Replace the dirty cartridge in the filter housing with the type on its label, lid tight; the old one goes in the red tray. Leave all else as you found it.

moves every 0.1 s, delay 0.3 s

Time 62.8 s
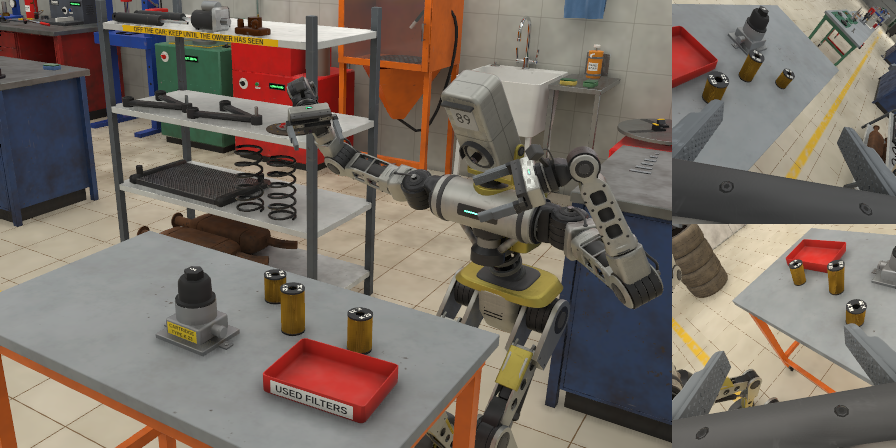C521 R488626713527549417404509474110e504657789 L571625607411541520506466594110e655666592

hold
R500498500 L500498500
R500492500e500492500 L500492500e500492500
R500484500e500484500 L500484500e500484500
R500477500e502475501 L500477500e499478500
R500474500e504470502 L500475500e497476500
R500478500e502476501 L500479500e498479500
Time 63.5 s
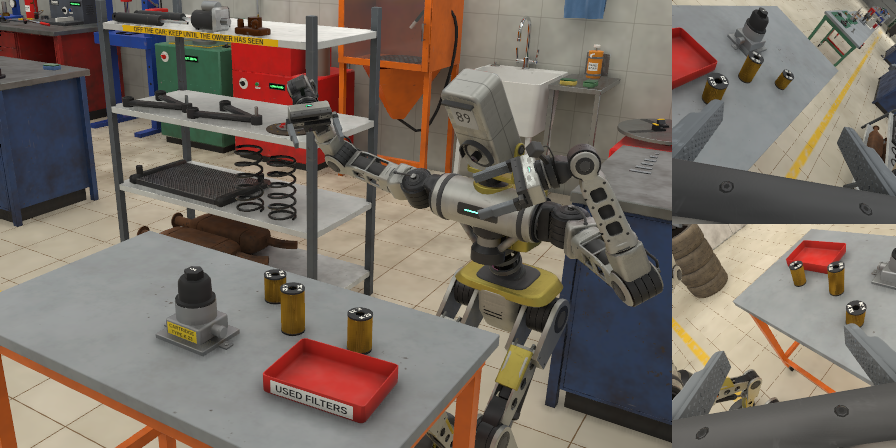C521 R488622713527548417404508474110e504654789 L571622607411541520506466594110e655662592

R500482500e500482500 L500483500e500483500
R500483499e499483500 L500483500e500483500
R500480499e499481500 L500480500e501480500
R500478500e499479499 L500478500e501478500
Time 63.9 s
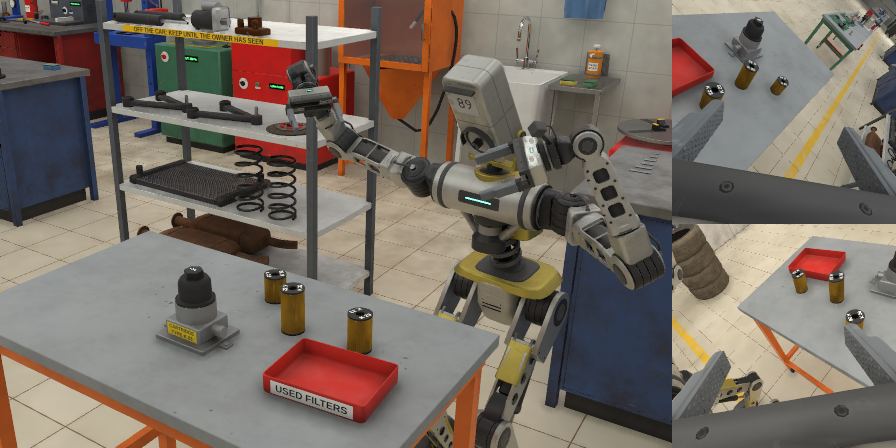C521 R488613713527549417404509474110e505643790 L571612607411541521506466594110e654653592

R499479500e500479500 L500479500e500479500
R499480500e500480500 L500480500e500480500
R500483500e497486498 L500483500e502482500
R500490500e495495497 L500490500e504488501
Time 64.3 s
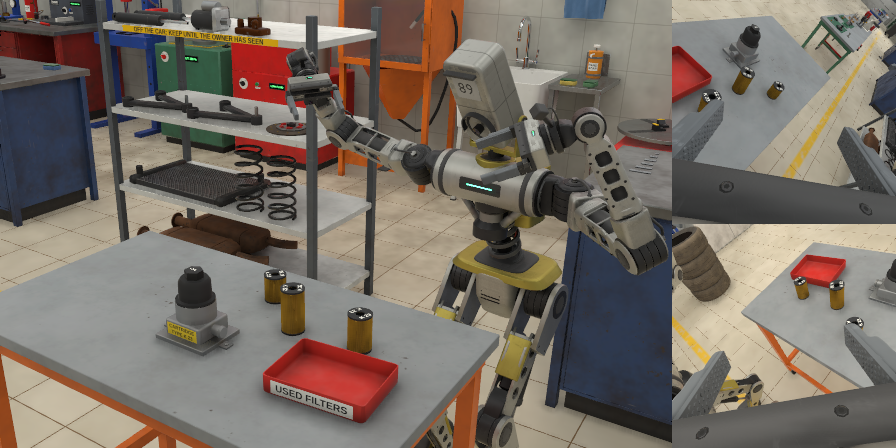C521 R488604713527549417404509474110e505634790 L571603607411541520506466594110e654644592

R500497500
hold
hold
hold
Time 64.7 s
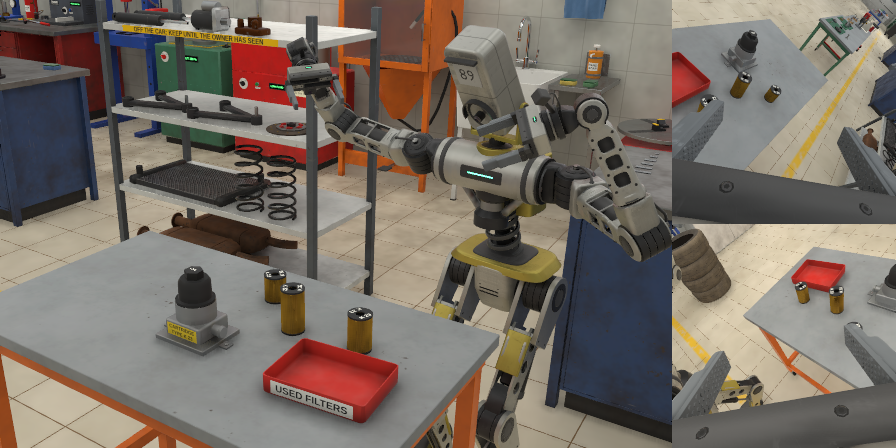C521 R488599713527548417404508474110e504630789 L571599607411541520506466594110e655639592

hold
B504500500
B516500502
B533500504
B546500505
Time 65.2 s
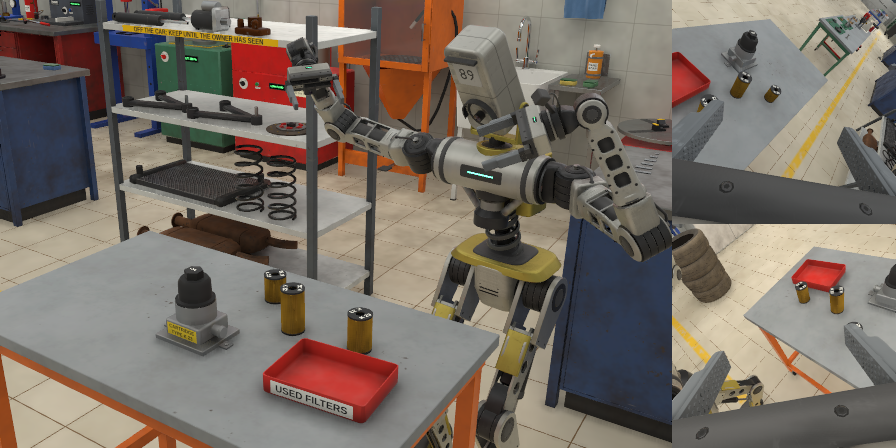C521 R488599713527549417404509474110e503631788 L571599607411541520506466594110e655639592

B551500505
B548500505
B538500504
B523500502
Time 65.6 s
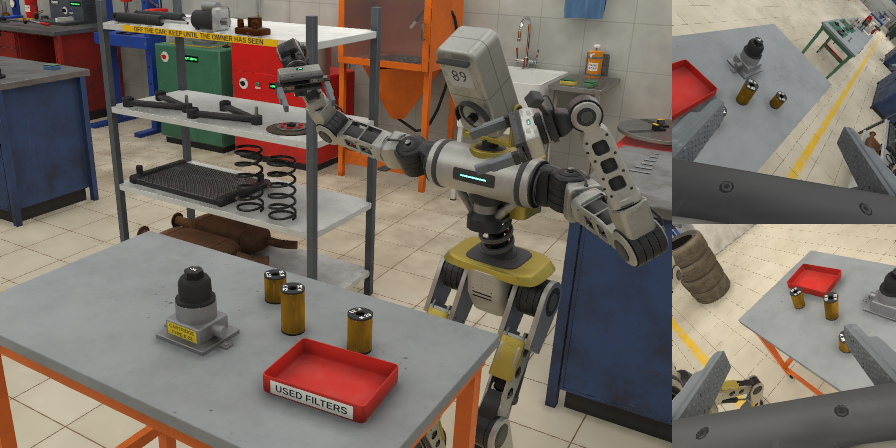C521 R478599700528549417404509473110e491631774 L563599595411541519505466594110e645639579

B507500503
B499500511
B498500524
R500500498 L501500499 B499500538
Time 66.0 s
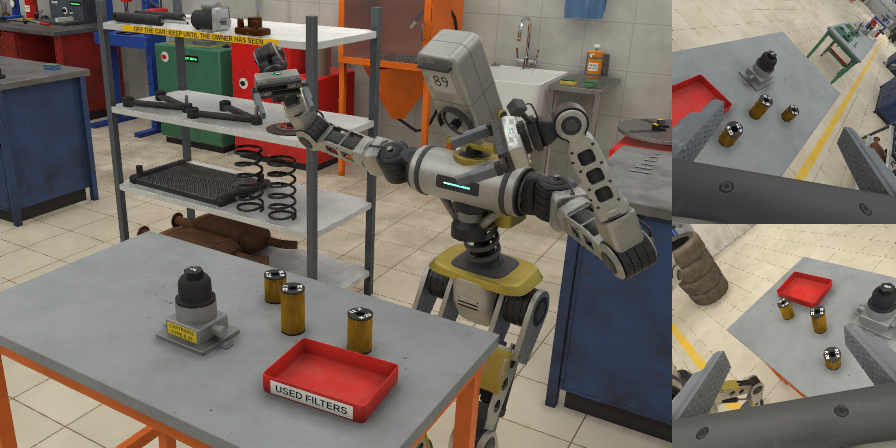C521 R469599688529549418404509472110e483631764 L554599584411541519504466594110e639639571

B500500550
B500500559
L501500500 B501500567
R500500499 B501500573
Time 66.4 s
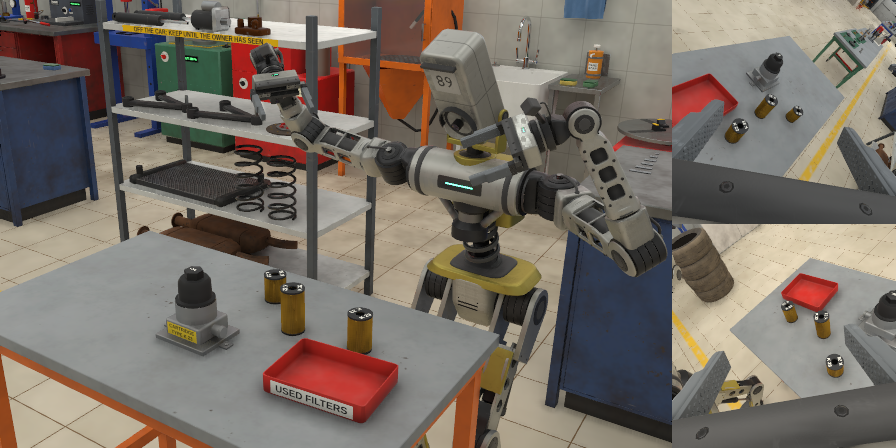C521 R470599678535549420407509464110e476630753 L564599582409541511496466594110e651639578

B500500576
L501500500 B500500576
B500500574
B500500569
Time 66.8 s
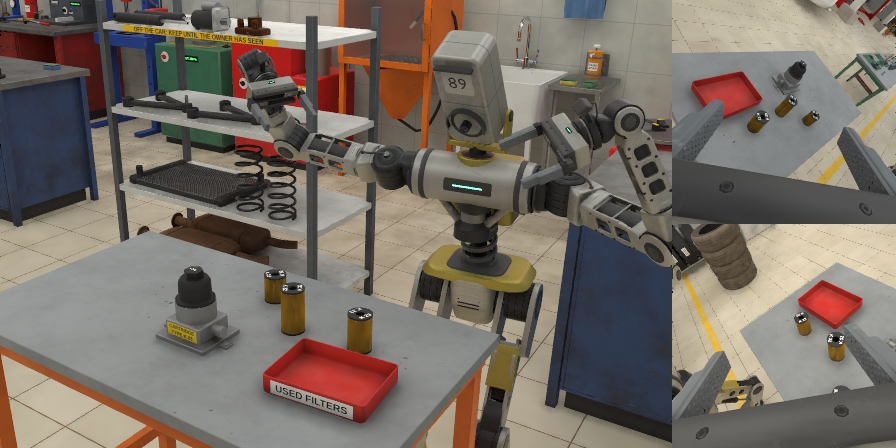C521 R475599654551549429416509446110e465630728 L587599579409541492477466591110e674639593

B500500562
B500500553
L499500500 B500500542
B500500529
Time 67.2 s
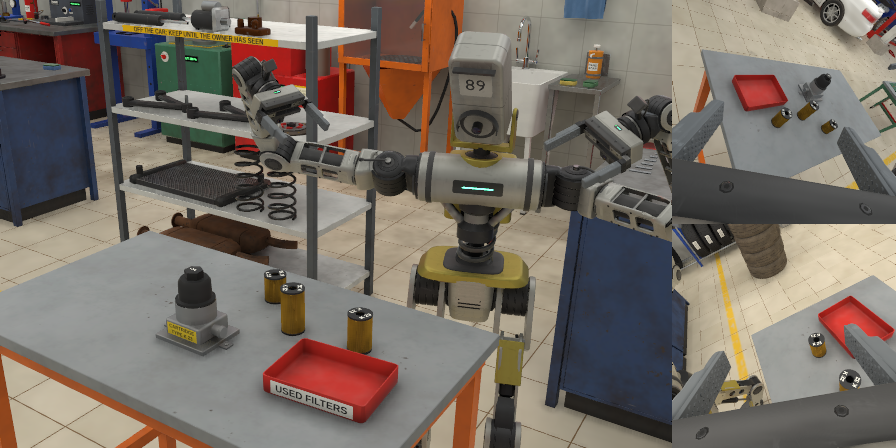C521 R485599630565549442430509429110e460630701 L611599581413541473458466584110e692639613

R499500501 B500500515
L498499500
hold
hold
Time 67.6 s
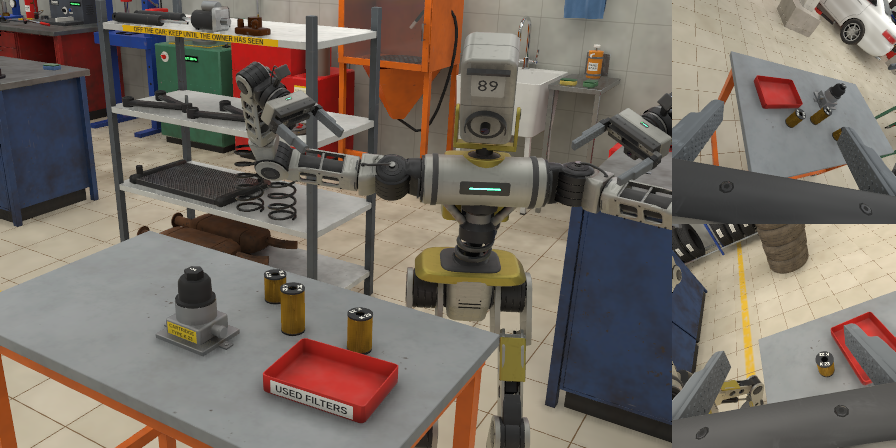C521 R493599619571549449438509422110e460630689 L623599584416541463449466579110e699639623

hold
hold
R489508496507510499490e502493514
R478517492514521498500
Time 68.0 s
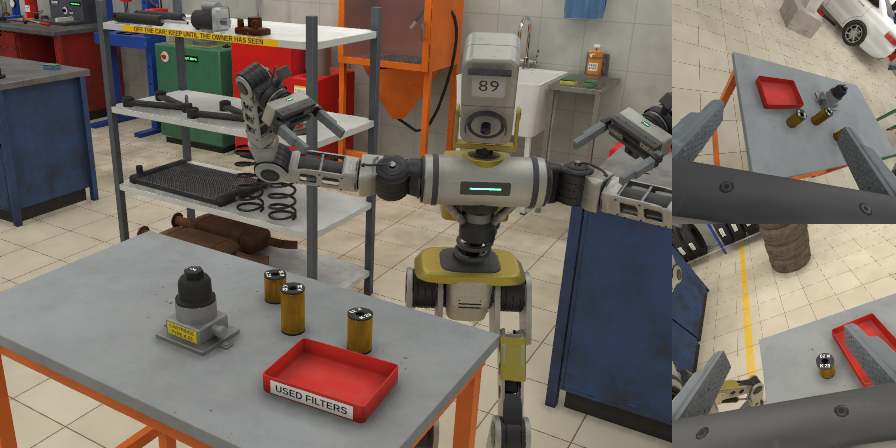C521 R493599619571549449439509422110e460631689 L623599584416541463449466579110e699639622

R468524489520531497500
R463529487524537495500
R459532486525541492500
R459531488523543491500
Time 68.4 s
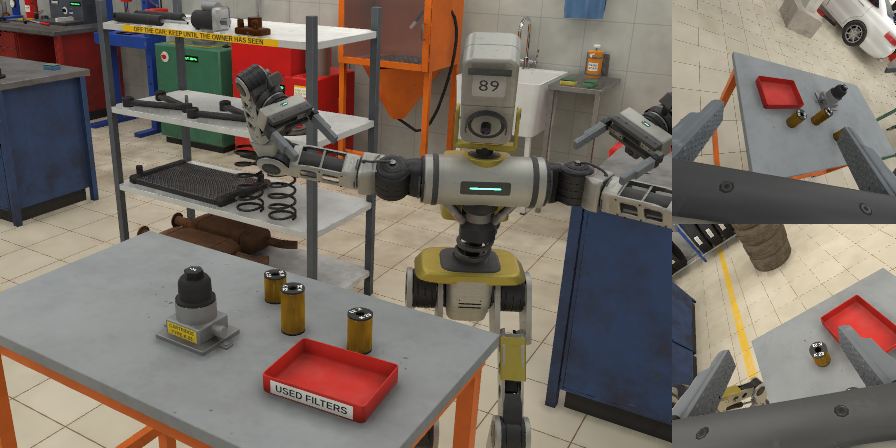C521 R487604617561554443424520438100e461628694 L623598584416541463449466579110e699639622

R460530489521543491500
R461530489520544490500
R461529489519545488500
R461529490517545488500
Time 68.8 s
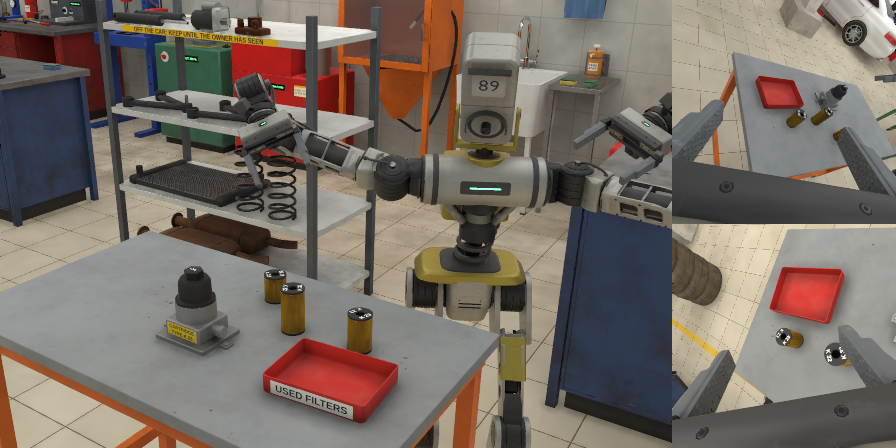C521 R467619611528573437410543511100e467615706 L623598584416541463449466579110e699639622

R462528491515545488500
R464528492514545488500
R465528492513546488500
R466529493512547488500
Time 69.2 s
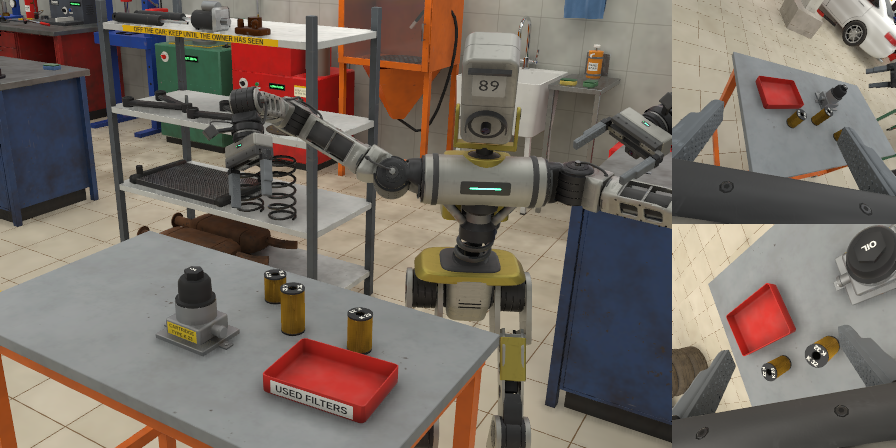C521 R453630607505584447441546566100e470605703 L623599584417541463449466579110e699639622

R468531493511547488500
R472533494510547488500
R475535495509547489500
R478537496509547489500
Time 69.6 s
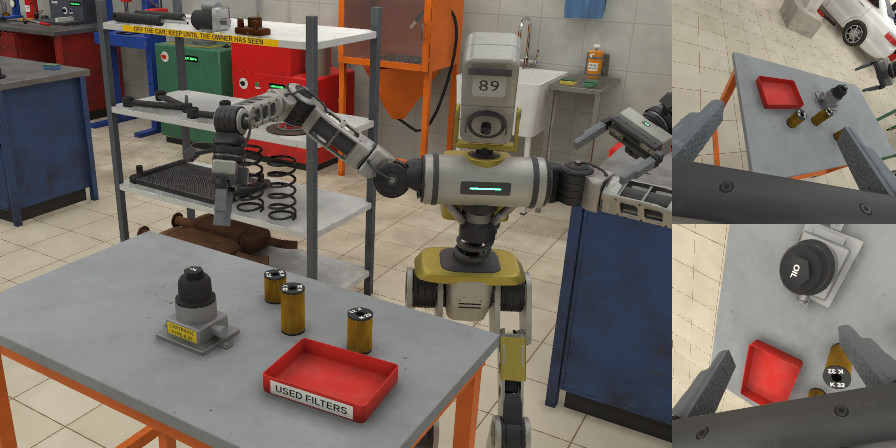C521 R436644603490594468515533593100e474594685 L623598584417541463449466579110e699639622

R482538497509547489500
R486540498508547490500
R491539499507544491500
R495536501506539492500
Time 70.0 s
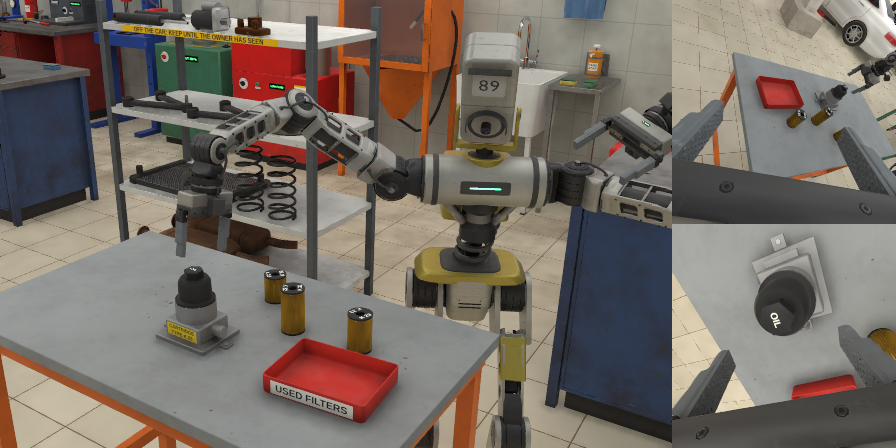C521 R426659602492599489577513563100e474596665 L623598584417541463449466579110e699639622

R498531501504527495500
R499526500501515499500
R500515500
R500505501500501500500
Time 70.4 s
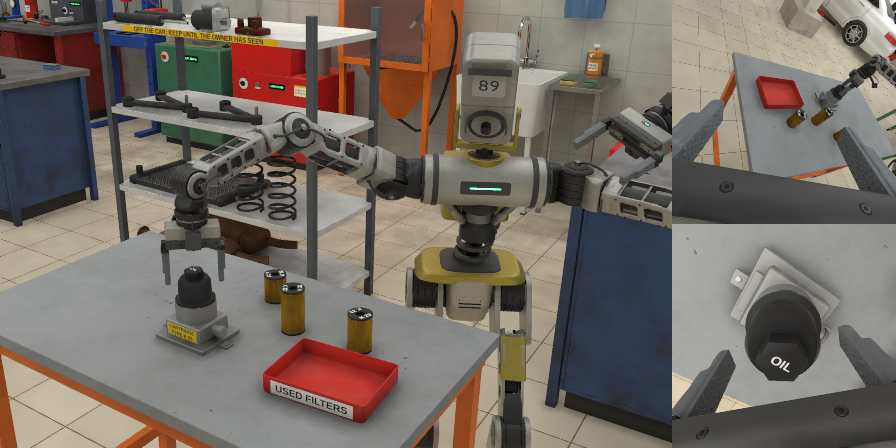C521 R424674602500600500599500513100e473606653 L623599584417541463449466579110e699639622

R500500500
hold
R500500500500500500460
R500500500500500500460
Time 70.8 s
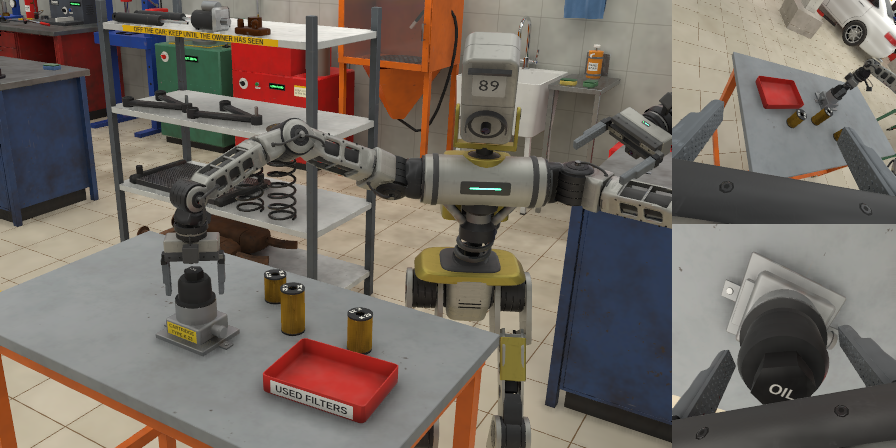C521 R424678602500600500600500508100e473607652 L623598584416541463449466579110e699639622

R499500500500500500460
R500500500500500500460
R500500500500498500490
R500500500500485500490
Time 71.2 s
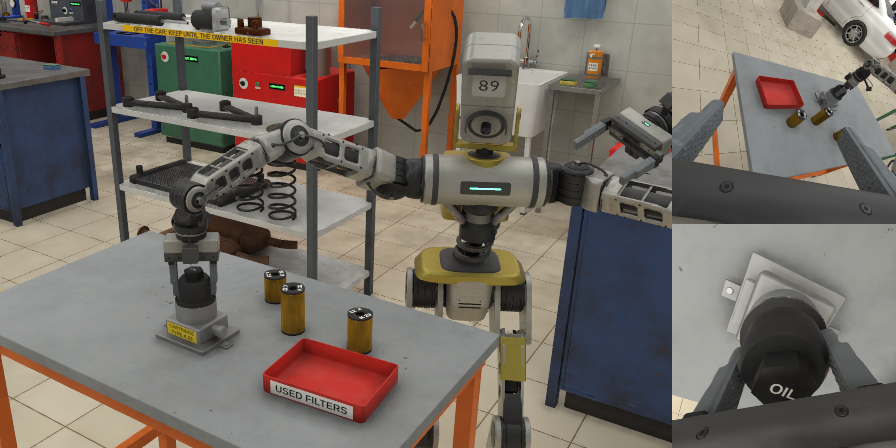C521 R423678602500600500600500508068e472607652 L623598584416541463449466579110e699639622

R500500500500468500490
R500500500500452500500
R500499500500443500500
R499499500500440500500
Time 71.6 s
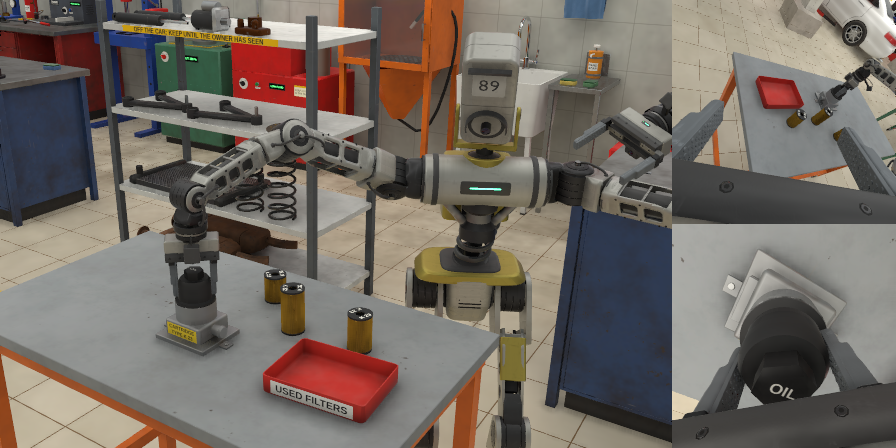C521 R424678602500600500596500529068e472607653 L623599584416541463449466579110e699639622

R499499500500439500500
R499499500500439500500
R499499500500439500500
R499499500500439500500
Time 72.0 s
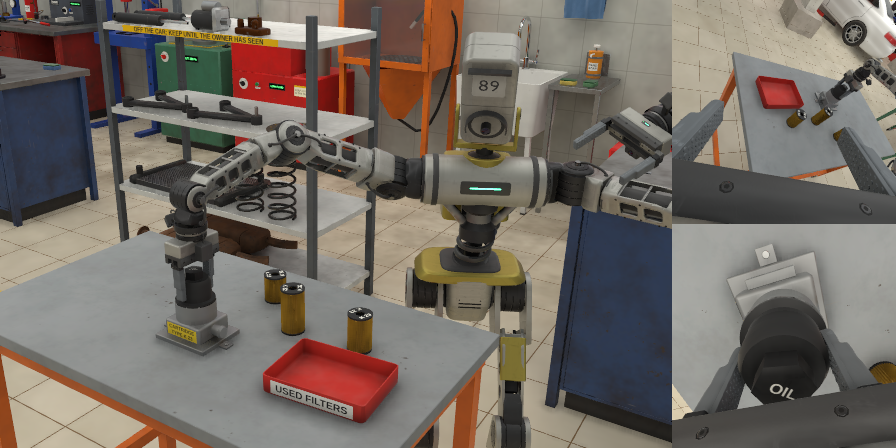C521 R424678602500600500540500592068e470610655 L623599584416541463449466579110e699639622

R499499499500439500500
R499499499500439500500
R499499499500439500500
R499499499500439500500
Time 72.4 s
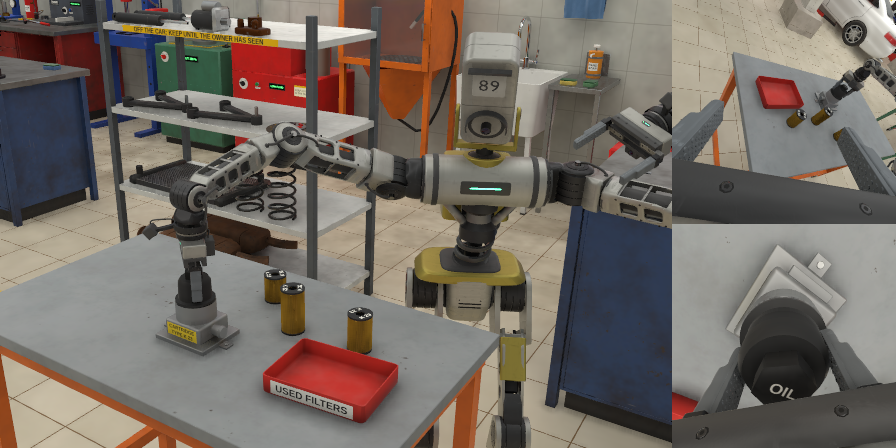C521 R424678602500600500453500588068e468612657 L623598584416541463449466579110e699639622

R499499499500439500500
R500499499500439500500
R500499499500439500500
R500499499500439500500
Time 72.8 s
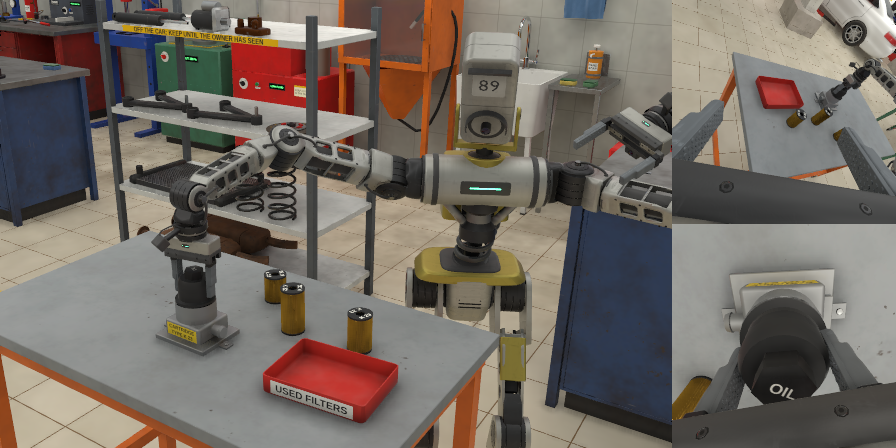C521 R424678602500600500404500528068e467613658 L623598584416541463449466579110e699639622

R500499499500439500500
R500499499500439500500
R500499499500439500500e497507502
R500499499500439500500
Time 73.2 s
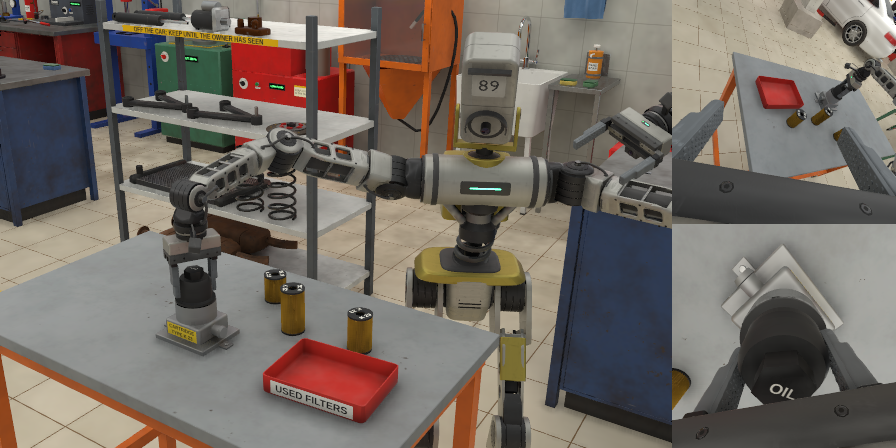C521 R423678602500600500425500434068e466615660 L623598584416541463449466579110e699639622

R500499499500439500500
R500499499500439500500
R500499499500442500500
R500499500500462500500
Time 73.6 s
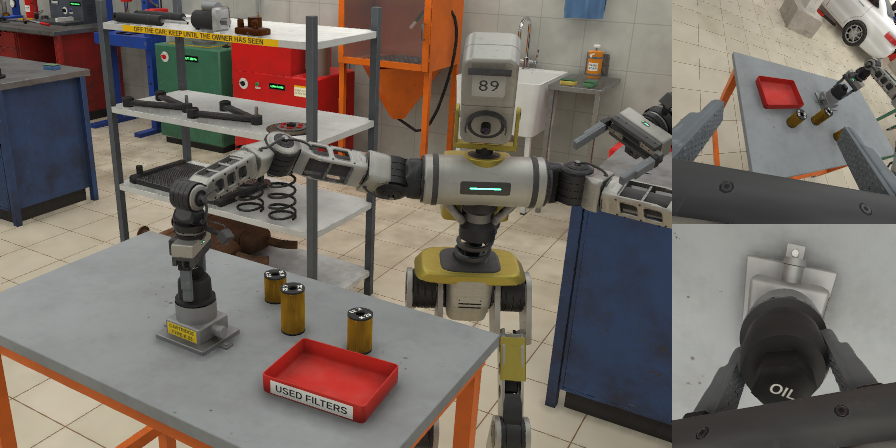C521 R423678602500600500505500400068e465618660 L623598584416541463449466579110e699639622

R500499500500485500500
hold
hold
R500500500500515500512
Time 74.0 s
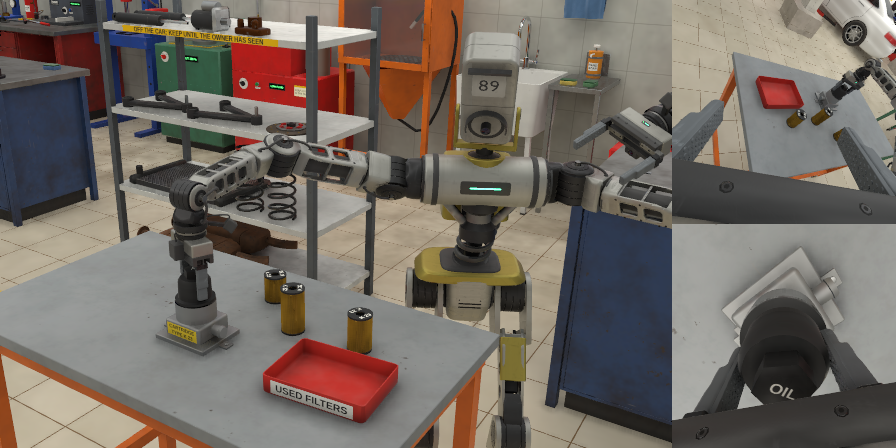C521 R423678602500600500558500418068e465618661 L623599584416541463449466579110e699639622

R500500500500532500500
R500500500500546500500
R500500500500555500500
R500500500500560500500
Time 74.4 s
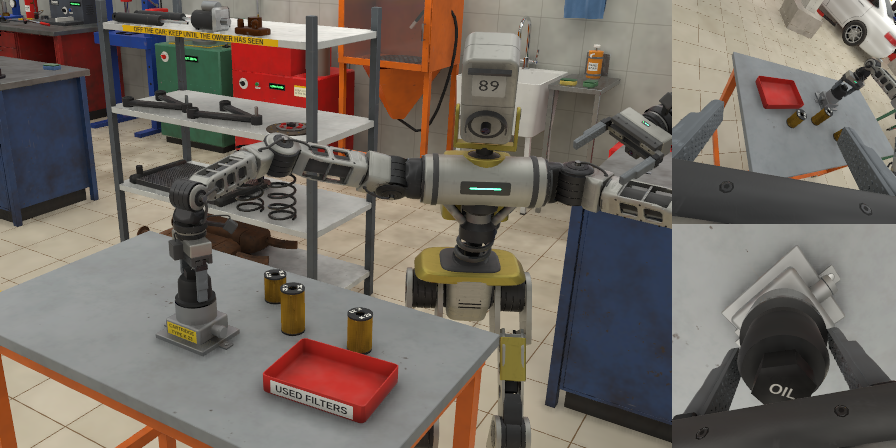C521 R423678602500600500539500408080e465618660 L623598584416541463449466579110e699639622

R500500500500561500500e501499499
R500500500500561500500
R500500500500561500500
R500499500500561500500
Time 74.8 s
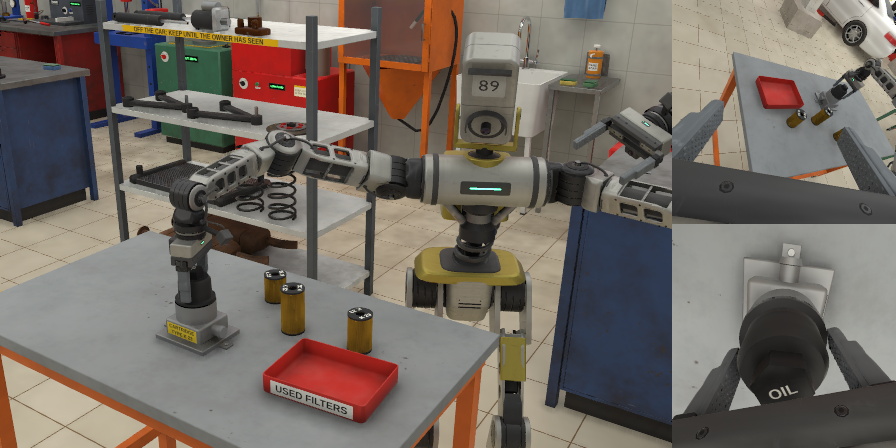C521 R423678602500600500456500410080e466616660 L623599584416541463449466579110e699639622

R500500501500561500500
R500500500500561500500
R501500499500561500500
R500500500500561500500
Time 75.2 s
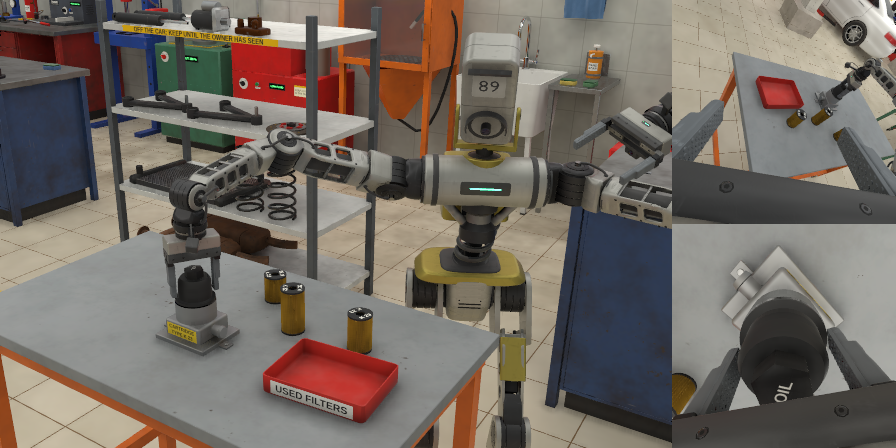C521 R423678602500600500402500479080e467615659 L623598584416541463449466579110e699639622

R500500500500560500500
R500500500500560500500e501498500
R500500500500561500500
R500501500500561500500
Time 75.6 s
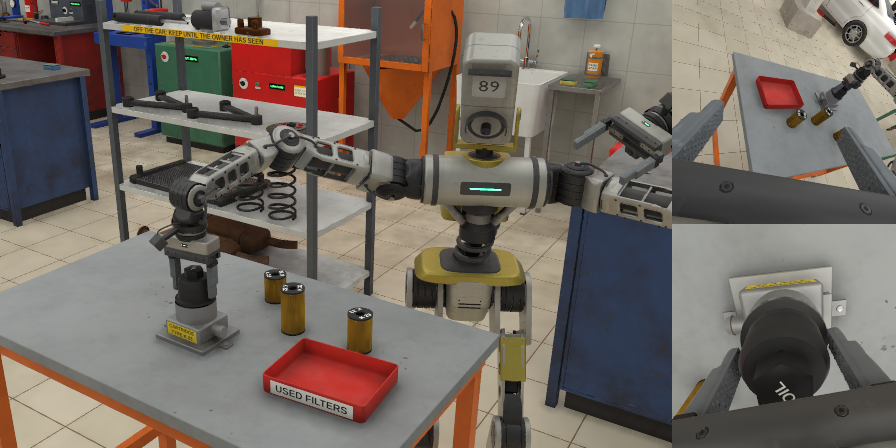C521 R423678602500600500422500563080e468613657 L623598584416541463449466579110e699639622

R500500500500561500500
R500500500500561500500
R500500500500561500500
R500500500500561500500
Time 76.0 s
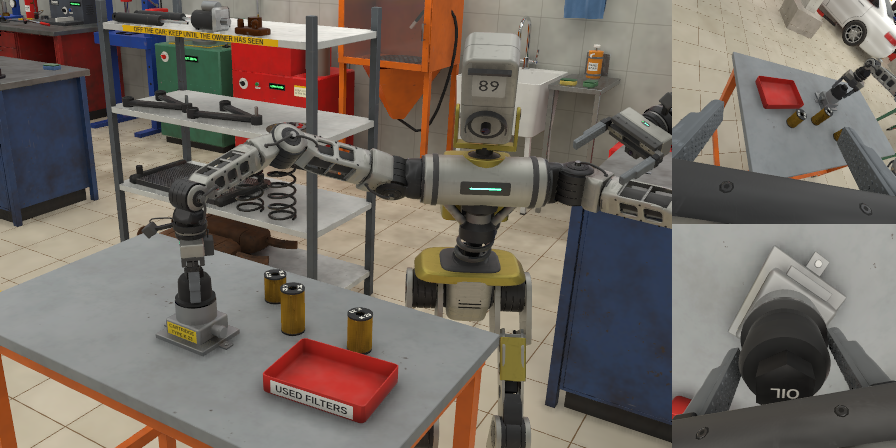C521 R423678602500600500490500599080e468612657 L623599584416541463449466579110e699639622

R500499500500561500500
R500500500500561500500
R500500500500560500500
R500500500500560500500
